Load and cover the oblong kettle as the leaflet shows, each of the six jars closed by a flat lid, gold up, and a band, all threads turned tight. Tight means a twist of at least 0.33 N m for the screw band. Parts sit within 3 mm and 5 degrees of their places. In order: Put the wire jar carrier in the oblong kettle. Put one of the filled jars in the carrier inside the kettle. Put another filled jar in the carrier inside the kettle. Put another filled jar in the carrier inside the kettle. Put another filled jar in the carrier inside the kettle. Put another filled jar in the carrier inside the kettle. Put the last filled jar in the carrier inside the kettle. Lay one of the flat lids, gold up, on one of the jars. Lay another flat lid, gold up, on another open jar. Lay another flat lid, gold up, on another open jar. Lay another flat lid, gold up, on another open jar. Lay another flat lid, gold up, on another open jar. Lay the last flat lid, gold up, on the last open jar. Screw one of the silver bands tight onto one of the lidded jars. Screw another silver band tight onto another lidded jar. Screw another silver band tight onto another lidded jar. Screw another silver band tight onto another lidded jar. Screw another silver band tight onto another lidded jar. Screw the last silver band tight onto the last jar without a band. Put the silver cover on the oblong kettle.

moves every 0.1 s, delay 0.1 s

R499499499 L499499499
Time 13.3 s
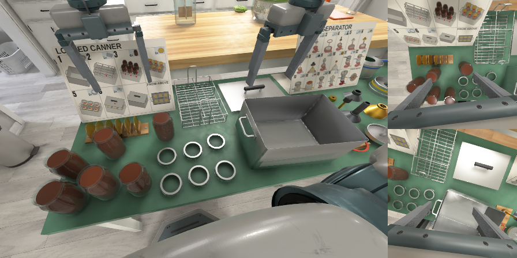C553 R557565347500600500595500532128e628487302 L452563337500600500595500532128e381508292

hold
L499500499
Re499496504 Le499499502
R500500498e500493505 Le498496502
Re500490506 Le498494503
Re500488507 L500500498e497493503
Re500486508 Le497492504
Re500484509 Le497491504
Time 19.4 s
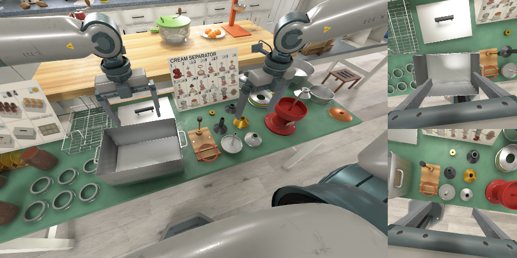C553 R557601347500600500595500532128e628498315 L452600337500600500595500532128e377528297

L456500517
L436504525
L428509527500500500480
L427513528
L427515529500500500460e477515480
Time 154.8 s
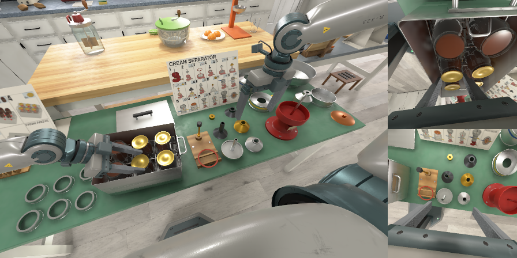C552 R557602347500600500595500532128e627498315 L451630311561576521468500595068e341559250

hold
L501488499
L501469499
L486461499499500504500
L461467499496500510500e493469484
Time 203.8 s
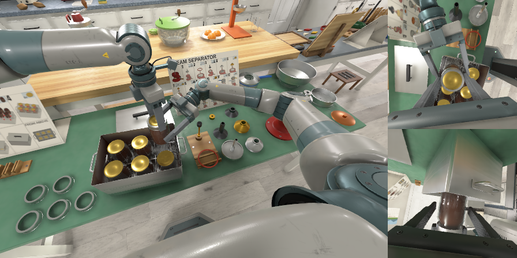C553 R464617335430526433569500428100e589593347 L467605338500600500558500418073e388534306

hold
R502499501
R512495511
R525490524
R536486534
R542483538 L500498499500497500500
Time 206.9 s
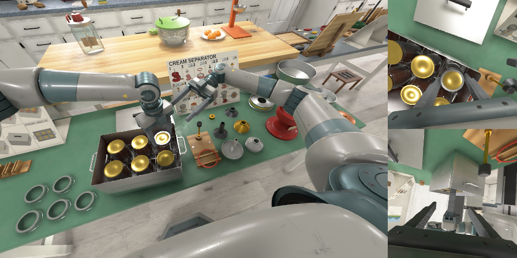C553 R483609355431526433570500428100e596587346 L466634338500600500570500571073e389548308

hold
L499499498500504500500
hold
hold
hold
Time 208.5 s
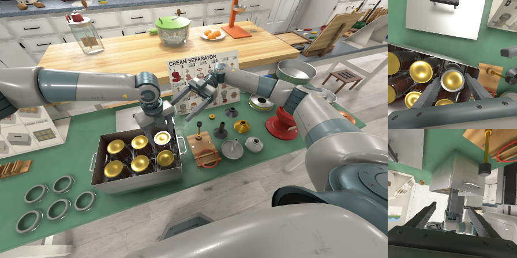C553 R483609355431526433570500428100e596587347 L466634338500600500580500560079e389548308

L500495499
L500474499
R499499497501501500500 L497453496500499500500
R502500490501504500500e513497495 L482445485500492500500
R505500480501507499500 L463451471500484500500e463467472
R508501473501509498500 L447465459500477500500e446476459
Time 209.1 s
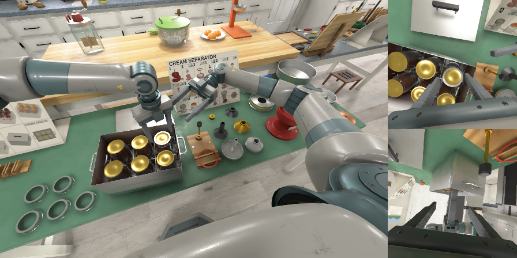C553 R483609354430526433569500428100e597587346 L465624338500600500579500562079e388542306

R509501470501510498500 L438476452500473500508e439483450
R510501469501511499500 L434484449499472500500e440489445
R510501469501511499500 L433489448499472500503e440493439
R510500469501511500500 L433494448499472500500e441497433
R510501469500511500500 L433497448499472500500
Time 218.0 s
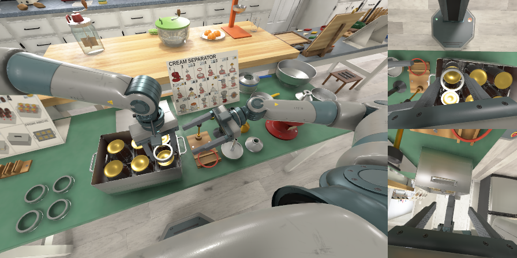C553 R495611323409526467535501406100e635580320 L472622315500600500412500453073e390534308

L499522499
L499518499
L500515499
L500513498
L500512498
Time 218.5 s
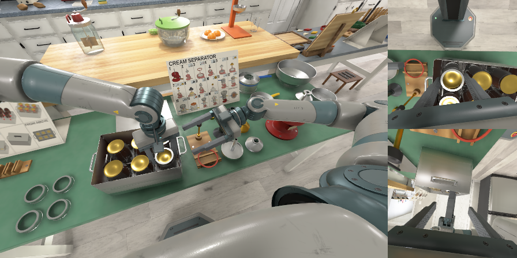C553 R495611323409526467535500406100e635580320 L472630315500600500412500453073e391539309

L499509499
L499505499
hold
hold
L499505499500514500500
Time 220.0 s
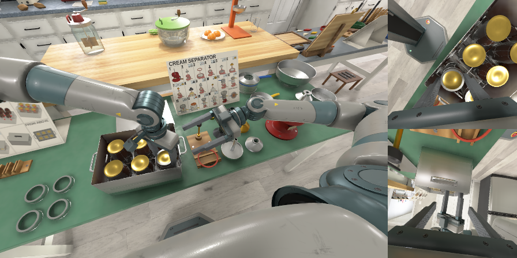C552 R494611323409526467535501406100e635580320 L472632315500600500415500552073e392539310

L499505499500549500500e502501501
L499505499500549500500e501501501
L499505499500549500500e501501501
L499505499500549500500e501501501
L499505499500547500500e499501500
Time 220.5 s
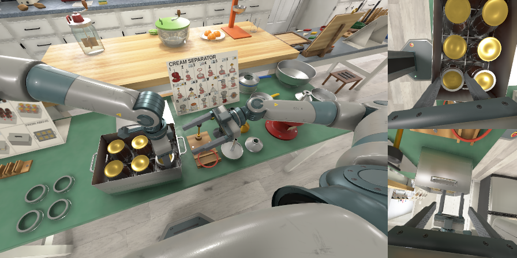C552 R495612323409526467535501406100e635580320 L472633315500600500462500593073e392538310

L499505499500535500500
L499503499
L499492499
L499481499500500500500
L499472499500481500500
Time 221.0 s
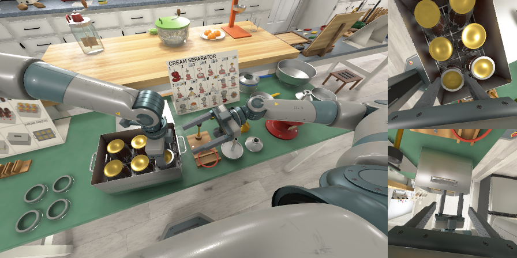C553 R494611323409526467535500406100e635580320 L472632315500600500498500600073e393536309

L500465499501460500500e496474494
L500466498501443500500e498474494
L500465498501435500500e500474494
L500466499500432500500e499474493
L500467499500431500500e498472492
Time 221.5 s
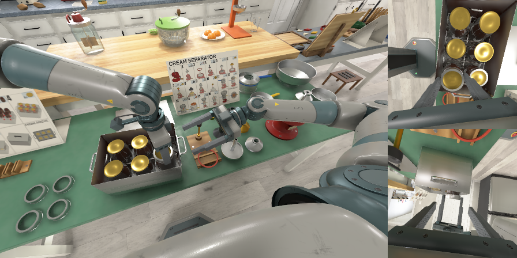C553 R495611323409526467535501406100e636580320 L472621315500600500444500583073e392529307

L500468499501431500500e500472492
R497500498 L500469498501431500500e501471491
R485503493 L500469498501431500500e502470490
R470507488 L500470499501431500500e503470490
R458511483500500500500 L500475499500431500500e504471490
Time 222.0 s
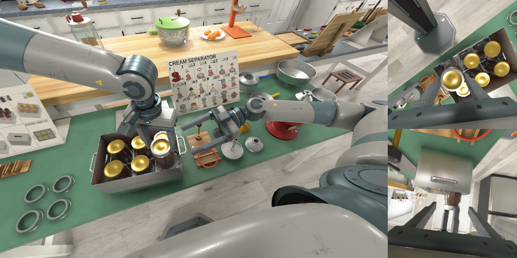C553 R493612323409526467535500406100e635580320 L472610315500600500400500506073e392518304

R452512482 L499482499500430500500e506474492
R452513481 L499489499500430500500e507477493
R454511482 L500494499501431500500e508479494
R460510483 L500496499501431500500e510481495
R467508486 L500496499501434500500e509481495
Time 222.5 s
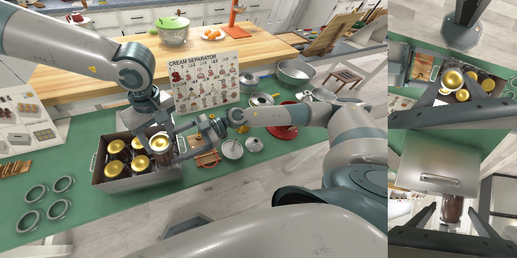C553 R475617316409525466535500406100e622587331 L473605315500600500435500424073e394508301

R478505490 L499497499500451500500e506486496
L499497498500471500500
L500497498
R498500498500500500460
R499500498500500500460
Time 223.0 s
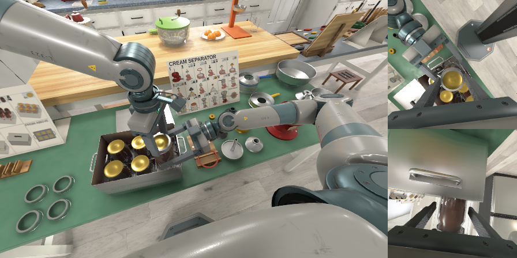C553 R469619313409525467535500406099e614588337 L473605315500600500481500402073e397503300

R499499498500500500460
R499499499500500499490
R499499499500500499490
R500499498500500500490
hold
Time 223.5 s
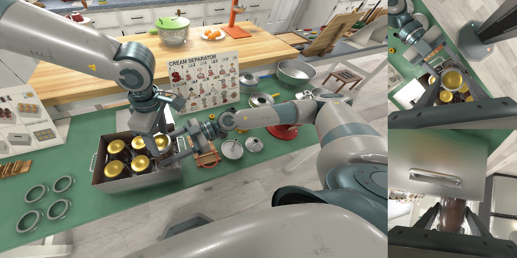C553 R469619313409526466535500406077e613587337 L473605315500600500482500402073e397503299

hold
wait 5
R499499498
R498499498
hold
hold
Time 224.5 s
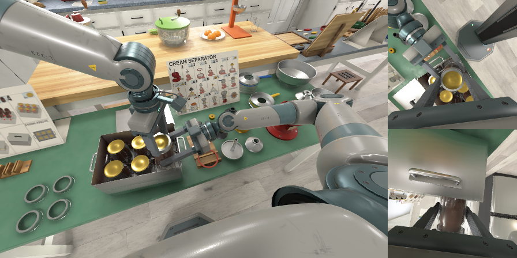C553 R469619313409525466535500406077e613588337 L473605315500600500482500402073e397503300

hold
R499499498500498499500 L500497499500522500500
R499499497500496499500 L500497499500544500500
R499499497500494499500 L500497499500563500500e490520505
R499499497500494499500 L499497499500571499500
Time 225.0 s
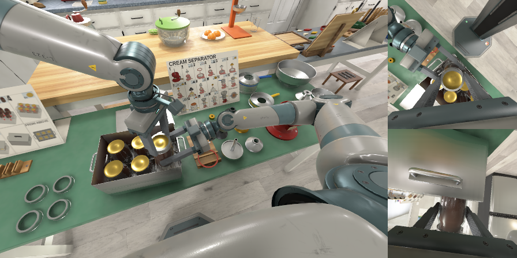C553 R468618313410525465537500407077e613588337 L473605315500600500459499409073e396504300

R499498497501494499500 L499497499501574499500e491521504
R499498497501493500500 L500497499501575499500
R499498497501493500500 L500497499501575500500
R500498496500493500500 L500497498500575500500e494519505
R500498497500493500500 L500497499500575500500
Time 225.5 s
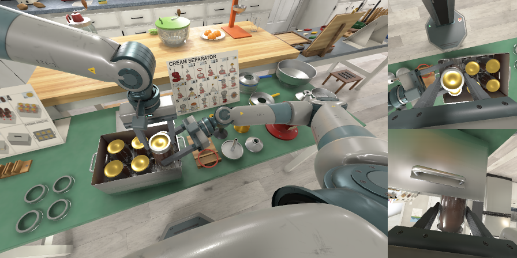C553 R469618313413525457545500411077e611591337 L473605315500600500401500483073e393512302

R500498497500493500500 L500498499500575500500e494518504
R499498497500493500500 L499497499500575500500
R499498497500493500500 L499498499500575500500e494517503
R499498497500494500500 L499497499500575500500
R500498497500494499500 L500498499500575499500e496518503
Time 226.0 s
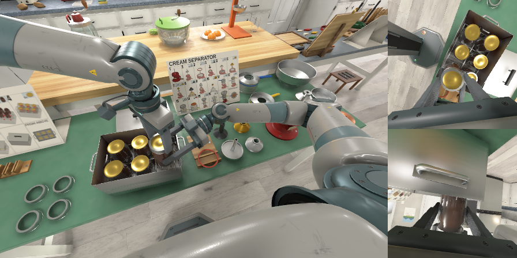C553 R469618312418525449552500415077e609593337 L473605315499600500432500573073e391519304

R500498497500494499500 L500497499500576499500
R500498497500493499500 L500497499500576499500e496516502
R499498497501493500500 L499497499501576500500
R499498497501493500500 L499498499501575500500e497514502
R500498497500493500500 L500498499501575500500
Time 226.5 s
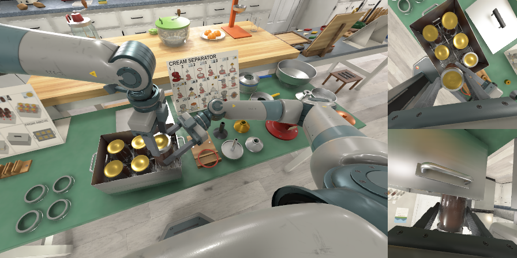C553 R469617312422526443559500420077e606593339 L473604315500600500524500597073e390525305

R500498497500493500500 L500498499500575500500e499514503
R500498497500493500500 L500498499500575500500
R500498497500493500500 L500498499500575500500e499512502
R500498497500493500500 L500498499501575500500
R500498497500494500500 L500498499501575500500
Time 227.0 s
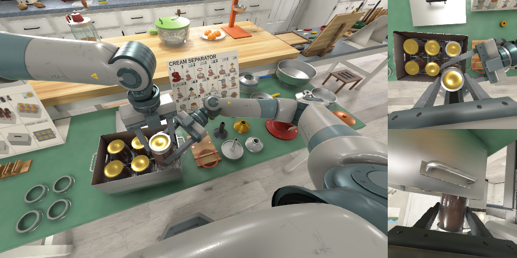C553 R469617312428525436567500425077e602594341 L473605315500600500594500533073e389531306

R500498497500494500500 L500497499501575500500e500512502
R500498497500494500500 L500497499501576500500
R500498497500493500500 L500497499500576500500e500511502
R500498498501493500500 L500497499501574500500
L500498499501564500500e499510501
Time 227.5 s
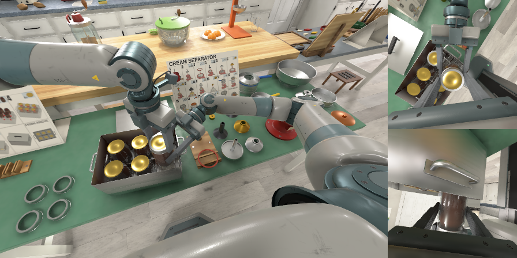C553 R470617311433525430573500431077e598595342 L473605315500600500579500439073e389536307

L500498499501552500500
L500498499500538500500
R501498497500497500500 L500497498500528500500
L499498498500517500500
hold
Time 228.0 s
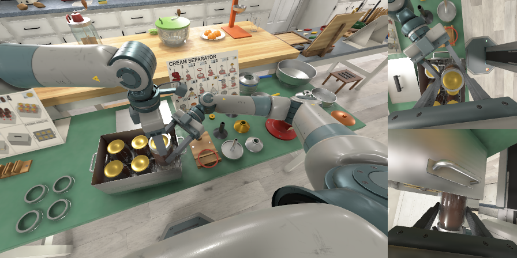C553 R469617312433526430572500431077e597594343 L473604315500600500534500406073e389538307

hold
hold
hold
R501498497500495500523
hold
hold
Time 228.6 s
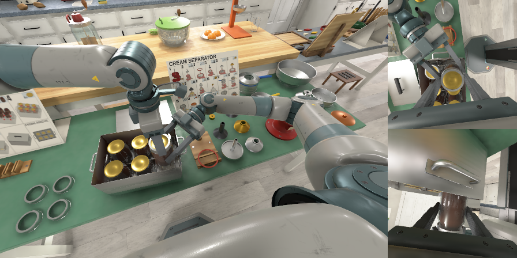C553 R470617311433526430572500431086e598594342 L473604315500600500530500405073e389539307

L500497499
hold
hold
R502499501
R511495512
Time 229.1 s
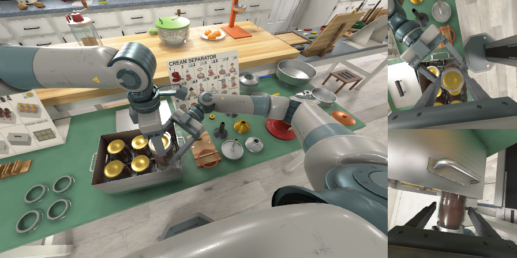C553 R470617311436526428575500434100e596594343 L473605315500600500527500404073e389539307

R523490525
R533486536
R538484541e521481498 L500498499500497500500
R540483543 L500506499500483500500e500503500
R538483541 L499516499500467500500e499506500
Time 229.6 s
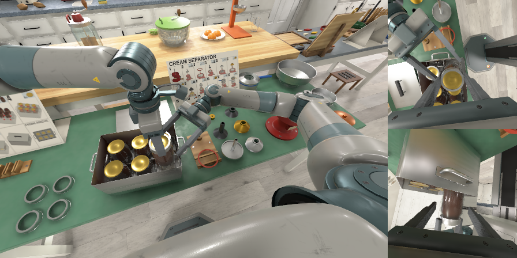C553 R478614320436526428575500434100e602591342 L473605315500600500527500404073e389539307

R528487530 L498524498500454500500e498510500
L498527498500448500500e497515500
L498529498500445500500e500517501
L498529498500444500500e500519501
L498529498500444500500e500522501
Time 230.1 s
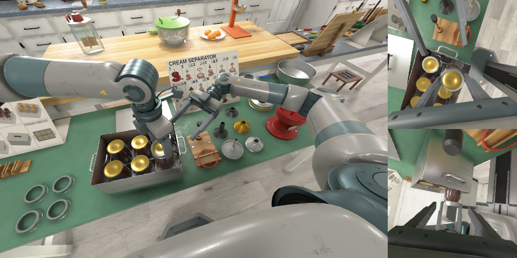C553 R488609332436526428575500434100e607586342 L473614315500600500573500432073e388543307

R500499499 L499529498500444500500e499524501
L499529498500444500500e499522500
L499528498500446500500
L499524499500460500500
L499518499
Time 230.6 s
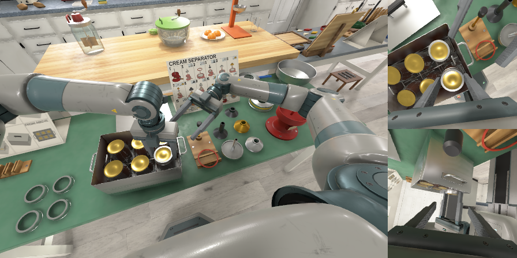C553 R488609332436526428575500434100e607586342 L472626315500600500600500499073e389551308

L499515499500490499500
L500512498
L500508498
L499503498500501500500
L499500498500507500500
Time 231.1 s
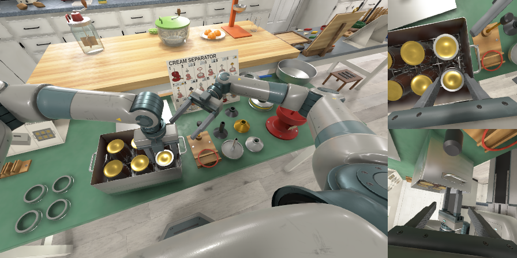C553 R488609332436526428575500434100e607585342 L472633315500600500598500520073e388557307

L499500498500514500500
L499500499500519500500
L500500499500521500500
L500500499500516500500
L500500499500510500500
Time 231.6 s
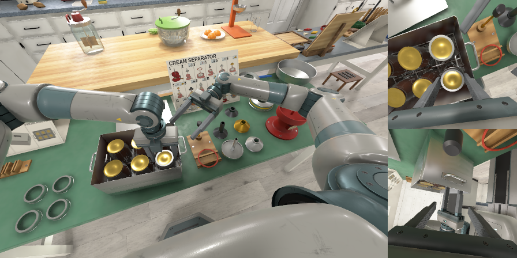C553 R488609332436526428575500434100e607586342 L472633315500600500600500504073e388556308

hold
hold
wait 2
L499499499
L499500499500500500510
L499500498500500500506
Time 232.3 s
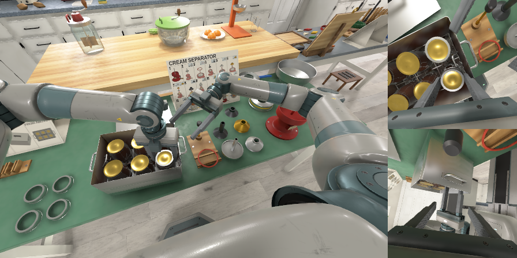C553 R488609332436526428575500434100e607586342 L472633315500600500600500495073e388556308

hold
hold
L500495499
L500475499
R498499499 L496454499500498500500
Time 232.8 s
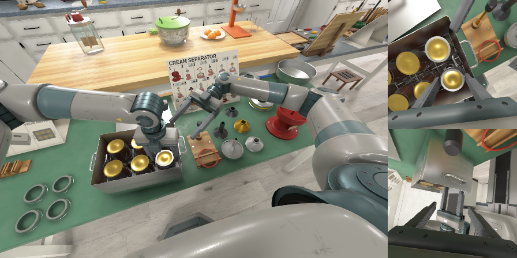C553 R488609332436526428575500434100e607586342 L472633315500600500600500495079e388556308

R490500503501504500500 L479451496500486500500e479465487
R481501508501507499500 L459461492500472500500e459472473
R472501512501511499500 L440477489500460500500e446481460
R468502514501512499500 L430488489500454500500
R467501515501513499500 L427494488500452500500
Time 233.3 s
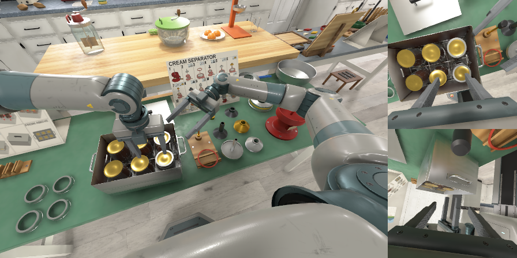C553 R483610335431527433570500429100e605586342 L460619313500600500597500523079e379546302

R468501515501513500500 L427497488500452500509
R469501515500513500500 L427500488500452500500
R468501515500514501500 L426502488499452500506
R468501515499514501500 L426503488499451500500e454503432
R470501514499513501500 L426504487499451501500e458503431
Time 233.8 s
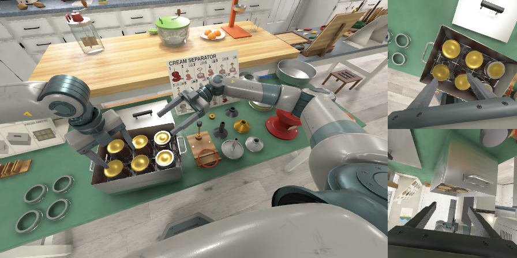C553 R471610341421527445557500418100e602587344 L433618309501600500564499577090e356546278

R478500510 L427505488500451501500e464502431
R488499506500506501500 L427507488500452501500
R495499502 L428509488500452501500
L428511488500452501500
L428513488500452501500
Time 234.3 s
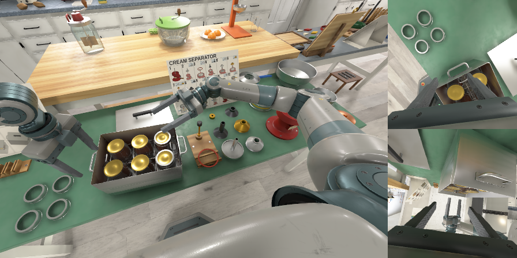C553 R464610344415526453548500412100e600589345 L405620305501600500505500600090e342547251

L428515488500452501500e486507442
L429518489500451501500e490505447
L431522488500451501500
L434529489500451501500
L439536490500453501500
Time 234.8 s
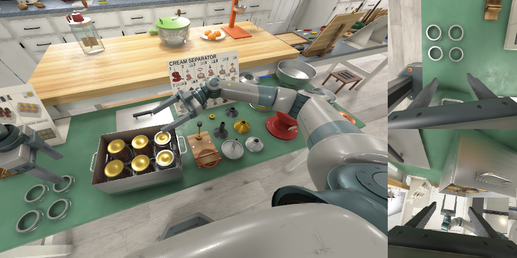C552 R464611345415526454548500412100e600589345 L378628301501600500444501583090e337551229

L451545492501456501500
L464551494501462501500
L480551496501474501500
L490545498
L497531499
